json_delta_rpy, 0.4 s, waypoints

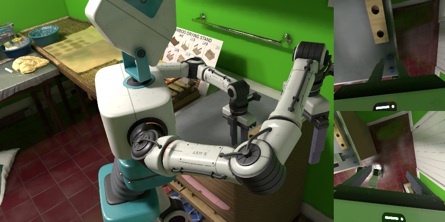R 439 -300 318, 0 0 -100, 0 -100 0, 128. L 413 25 57, 0 0 -100, 38 -93 0, 38. Base. Camera 1 -882 923, 13 82 -56, 96 -24 -13

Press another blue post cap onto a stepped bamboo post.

{"right": {"position": {"x": 0.1, "y": -0.1, "z": 0.1}}, "left": {"position": {"x": 1.2, "y": -0.2, "z": -14.9}, "rotation": {"roll": 0.0, "pitch": 0.5, "yaw": -0.5}}}
